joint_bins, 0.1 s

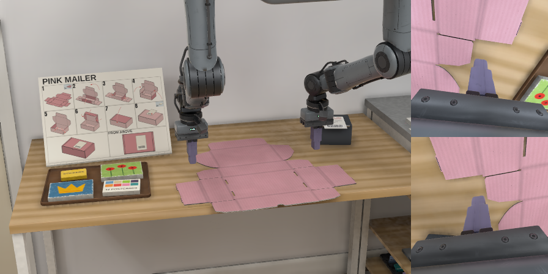R joints -2 7 -13 74 -19 -69 30, 376 -202 804, 0 0 -100, 0 100 0, 0. L joints -4 -2 -6 74 7 -70 -1, 376 204 804, 0 0 -100, 0 100 0, 0. Torso joints 660. Base. Camera -1366 534 1585, 91 -19 -37, -22 -98 -2

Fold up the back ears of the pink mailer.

133 128 124 113 133 138 127 1 134 127 130 112 126 137 128 1 128 128 128 128
